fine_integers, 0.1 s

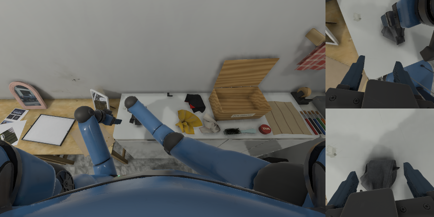R 555 171 68, 33 1 -94, 2 -100 0, 94. L 442 288 164, 37 -22 -90, -50 -86 0, 60. Base. Head 0 58. Camera 99 0 832, 53 0 -85, 0 -100 0
55529,17142,6793,-30894,-270,-5303,9400,44183,28829,16364,28569,-7686,6375,5988,0,0,0,17,10112

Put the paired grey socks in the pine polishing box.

55627,17159,6258,-30909,-186,-5306,9400,44191,28823,16362,28570,-7687,6373,5988,-1,-2,1,21,10111
